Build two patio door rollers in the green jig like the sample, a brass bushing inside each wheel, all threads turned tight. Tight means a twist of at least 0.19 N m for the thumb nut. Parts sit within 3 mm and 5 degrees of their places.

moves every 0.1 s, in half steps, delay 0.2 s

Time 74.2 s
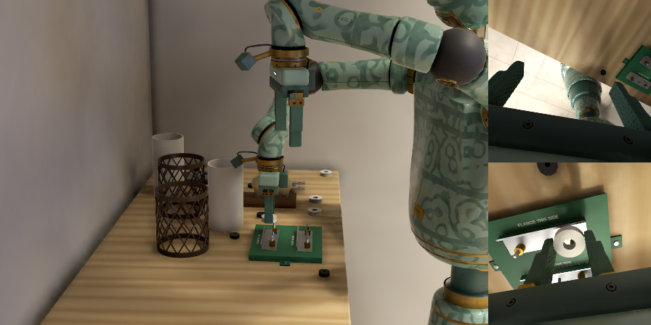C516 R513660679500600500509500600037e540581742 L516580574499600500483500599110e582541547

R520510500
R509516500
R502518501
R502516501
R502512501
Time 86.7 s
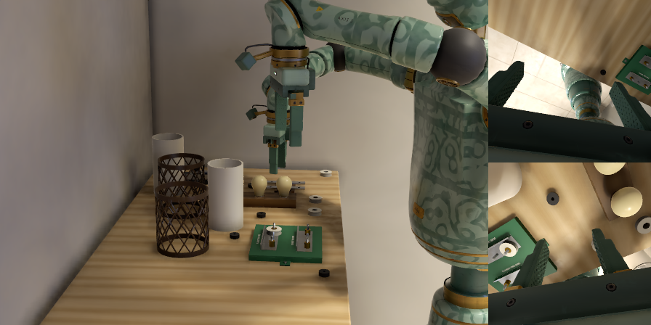C516 R521640730500600500543501590056e571572782 L516580574499600500483500599110e582541547

R541498630503534499500
R546500629503534499500
R549502627502534501500
R554504625502532501500
R559506624501532498500e588522508
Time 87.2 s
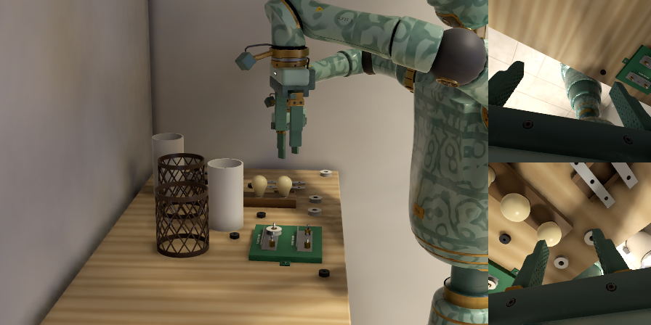C516 R530639760500600499566501575056e598577792 L516580574499600500483500599110e582541547

R562506622501532498500e583520504
R567510619503530499500e581520499
R572512615503528499500e574514496
R573522611501526498500e567512492
R574536605500524500500e554514491
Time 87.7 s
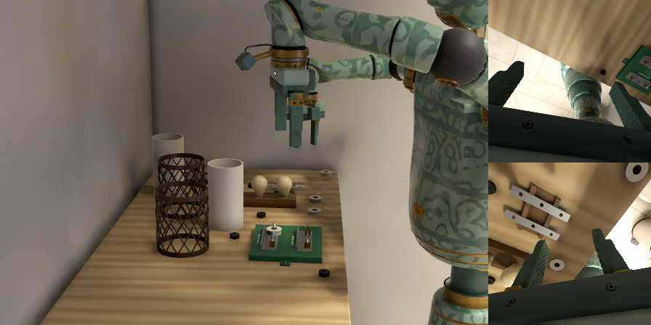C516 R547642794500600500585500553056e620582793 L516580574499600500483500599110e582541547

R565562590503520499500e536518492
R550582570503516499500e518526493
R530578542502510501500
R513562519
R507534505
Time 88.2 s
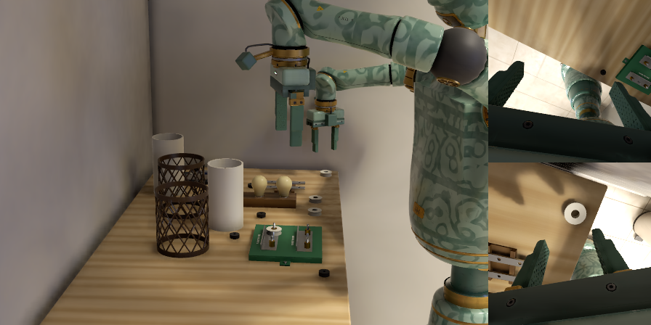C516 R561656814500600499592500539056e628587791 L516580574499600500483500599110e582540547

hold
hold
hold
R496524498
R493548497
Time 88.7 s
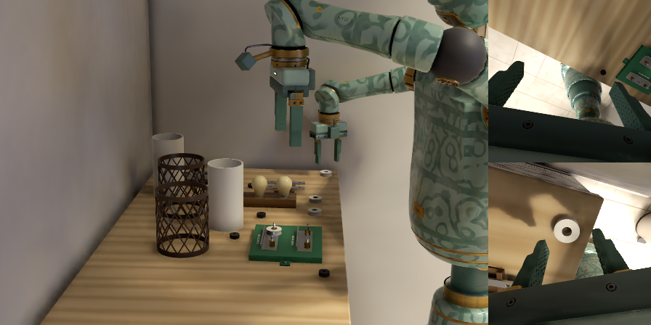C516 R562662815499600500593500538056e628588791 L516580574499600500483500599110e582540547

R495548498
R498532499e489516500
R502518501500500500500
R503510499500500500472
hold
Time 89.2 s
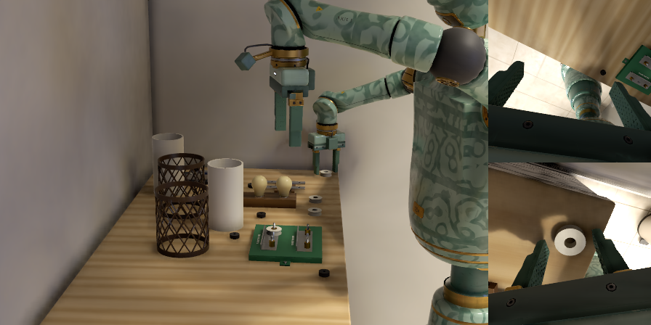C516 R561672815500600500593500538056e625591791 L516580574499600500483500599110e582541547

R500500500
hold
R500496500
R498476499
R496452494
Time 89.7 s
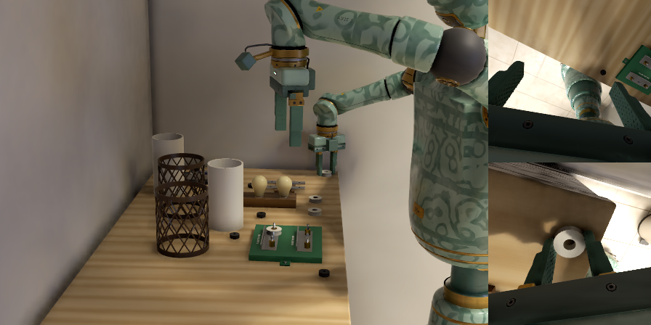C516 R561671814500600500593500538036e625591791 L516580574499600500483500599110e582541547

R486422476500494500500e512476503
R471404452500490500500e507474503
R453412424501484498500e484476506
R436434402499480497500e459482508
R429462388498478499500
